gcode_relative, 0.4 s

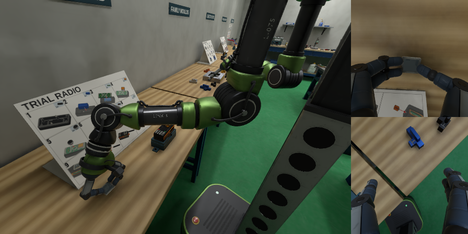R 452 -377 154, 43 -18 -88, -39 -92 0, 126, tips 0 -75 146, 12 74 147, -12 74 147. L 289 538 20, -3 -6 -100, -22 97 -5, 24, tips 0 21 129, 12 -20 131, -12 -20 131. Base. Camera -55 631 478, 56 -64 -52, -73 -68 6

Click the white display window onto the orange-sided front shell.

T1 G91 G1 X-0.2 Y-0.3 Z0.0
T2 G91 G1 X20.1 Y-100.3 Z29.2 A-6.3 B5.0 C-20.4 S8.9
